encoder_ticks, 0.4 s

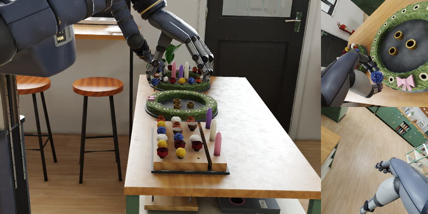R joints 91 66 -71 122 -109 86 -127, 500 -268 410, 0 0 -100, 100 0 0, 96, tips 15 -12 123, 21 106 124, 4 106 125, -13 107 122, -28 104 102. L joints 16 108 -75 111 7 -31 108, 283 625 118, -11 18 -98, -84 -53 0, 28, tips 15 -25 124, 24 -68 125, 6 -67 125, -10 -42 56, -22 -41 51. Torso joints 799. Base. Camera 603 -1109 640, -15 93 -34, 98 18 3
3088,2804,1245,3431,811,3023,609,96,15,-12,123,21,106,124,4,106,125,-13,107,122,-28,104,102,2235,3275,1190,3305,2131,1698,3277,28,15,-25,124,24,-68,125,6,-67,125,-10,-42,56,-22,-41,51,799,0,0,2048

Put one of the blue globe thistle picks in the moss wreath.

3088,2804,1245,3431,811,3023,608,96,15,-12,123,21,106,124,4,106,125,-13,107,122,-28,104,102,2243,3236,1167,3283,2096,1683,3299,13,16,-33,122,23,-63,124,6,-64,124,-10,-42,56,-21,-41,51,799,0,0,2048
